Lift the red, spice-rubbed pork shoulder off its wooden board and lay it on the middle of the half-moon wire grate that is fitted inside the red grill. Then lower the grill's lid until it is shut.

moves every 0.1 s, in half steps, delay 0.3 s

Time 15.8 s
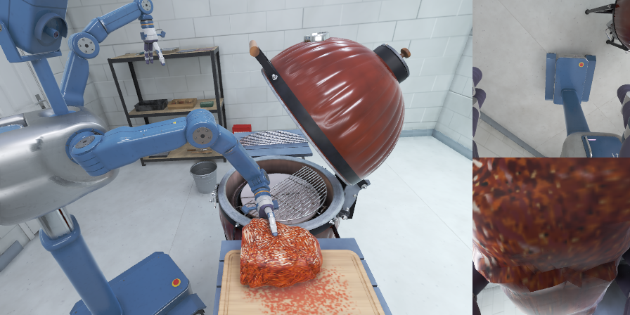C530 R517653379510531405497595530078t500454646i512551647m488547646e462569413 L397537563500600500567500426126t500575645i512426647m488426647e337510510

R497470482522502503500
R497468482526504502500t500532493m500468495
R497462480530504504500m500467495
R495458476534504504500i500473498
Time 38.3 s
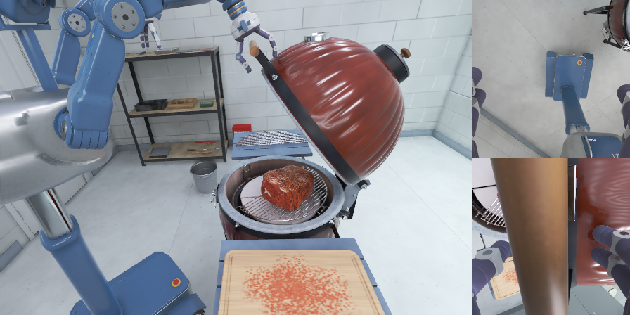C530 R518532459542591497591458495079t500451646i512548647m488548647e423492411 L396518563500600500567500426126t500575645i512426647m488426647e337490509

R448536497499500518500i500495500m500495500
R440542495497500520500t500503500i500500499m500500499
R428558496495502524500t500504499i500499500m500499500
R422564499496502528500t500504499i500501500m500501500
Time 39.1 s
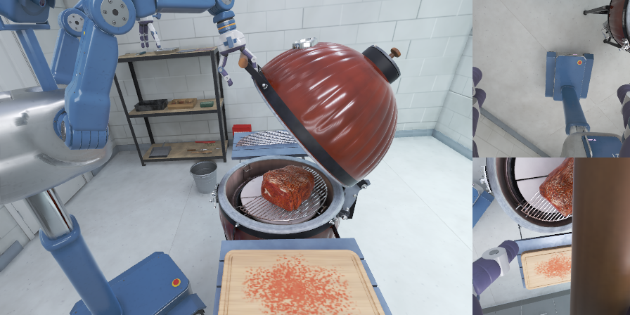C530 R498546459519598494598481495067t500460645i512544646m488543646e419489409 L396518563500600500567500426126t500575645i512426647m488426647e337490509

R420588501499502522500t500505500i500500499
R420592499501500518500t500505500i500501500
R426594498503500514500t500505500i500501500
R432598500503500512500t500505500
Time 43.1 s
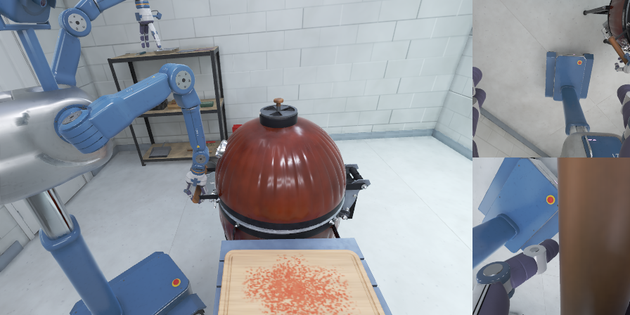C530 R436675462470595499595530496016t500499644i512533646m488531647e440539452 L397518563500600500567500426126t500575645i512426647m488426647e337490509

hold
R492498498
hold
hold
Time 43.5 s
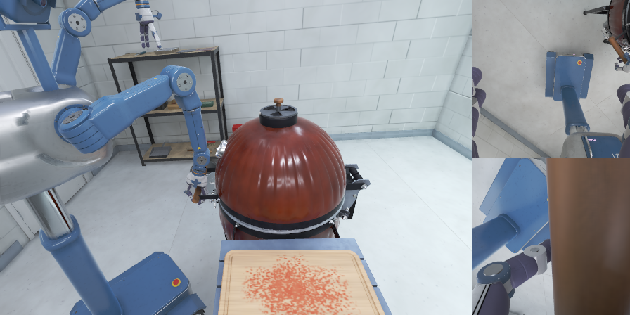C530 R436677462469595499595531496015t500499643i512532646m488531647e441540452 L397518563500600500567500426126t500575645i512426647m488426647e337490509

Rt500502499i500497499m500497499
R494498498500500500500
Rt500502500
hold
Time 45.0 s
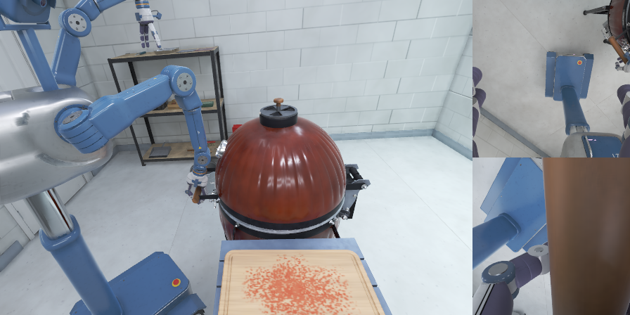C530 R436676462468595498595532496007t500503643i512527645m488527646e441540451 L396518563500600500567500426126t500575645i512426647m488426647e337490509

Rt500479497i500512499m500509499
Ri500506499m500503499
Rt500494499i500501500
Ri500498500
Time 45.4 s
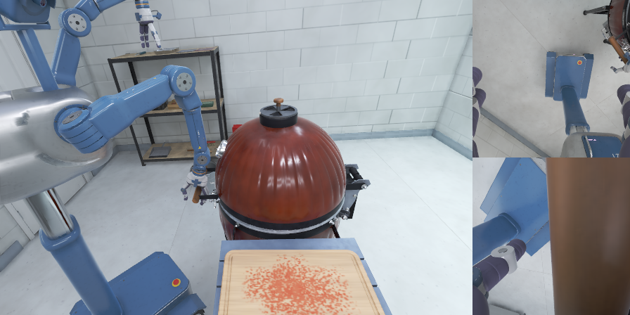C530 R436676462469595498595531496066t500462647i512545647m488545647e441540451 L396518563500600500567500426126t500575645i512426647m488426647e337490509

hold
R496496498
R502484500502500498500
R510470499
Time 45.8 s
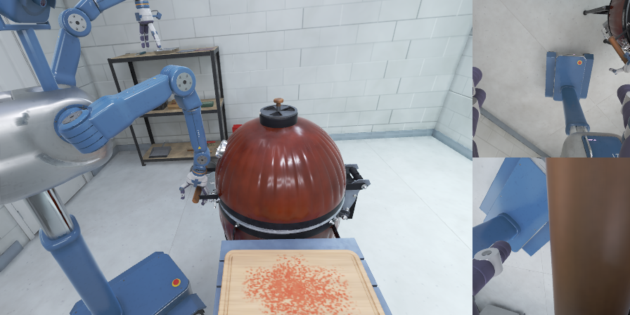C530 R436676462469595498595531496080t500451645i512549647m488548646e441540451 L396518563500600500567500426126t500575645i512426647m488426647e337490509

R522452499
R528434498502502500500
R532418498
R528410496502500500500
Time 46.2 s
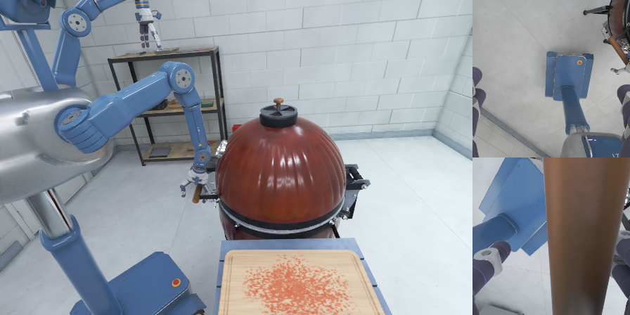C530 R438672462470595498595530496080t500451645i512549646m488548646e441537450 L396518563500600500567500426126t500575645i512426647m488426647e337490509

R516410495502500500500
R504414494
R491424490
R483432489
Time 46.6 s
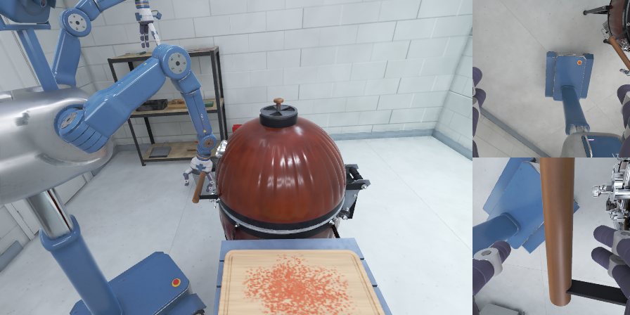C530 R445655462470595500595530496080t500451645i512549646m488548646e442523441 L396518563500600500567500426126t500575645i512426647m488426647e337490509

R481446489
R483454489
R485464489
R487474491
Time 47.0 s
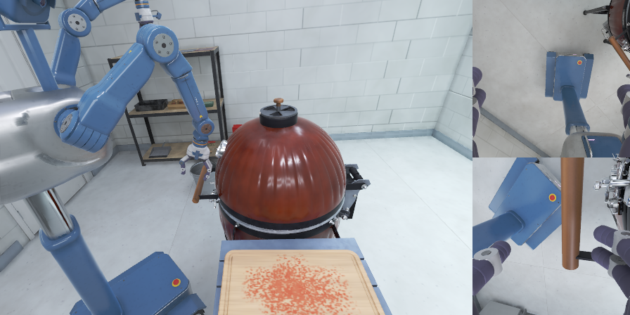C530 R443640461470595501595530496080t500451645i512549646m488548646e436510433 L396518563500600500567500426126t500575645i512426647m488426647e337490509

hold
R496496496
hold
hold
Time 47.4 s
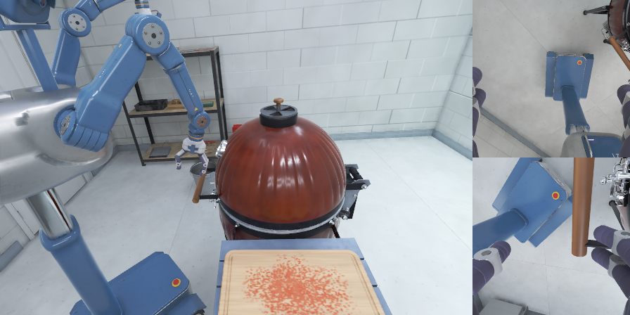C530 R440633459470595501595530496080t500451645i512549646m488548646e432503429 L396518563500600500567500426126t500575645i512426647m488426647e337490509

hold
hold
hold
hold
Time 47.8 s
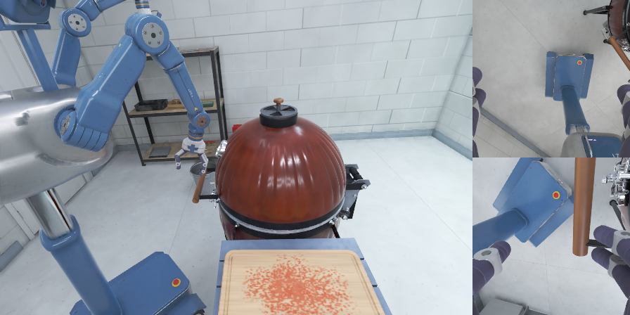C530 R440633459470595500595530496080t500451645i512549646m488548646e432503429 L396518563500600500567500426126t500575645i512426647m488426647e337490509

hold
hold
hold
hold
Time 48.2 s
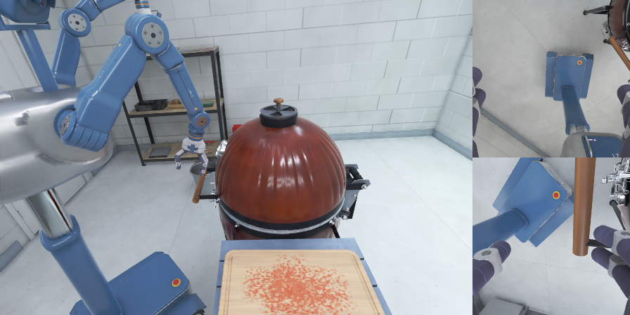C530 R440633459470595500595530496080t500451645i512549646m488548646e432503429 L396518563500600500567500426126t500575645i512426647m488426647e337490509

done
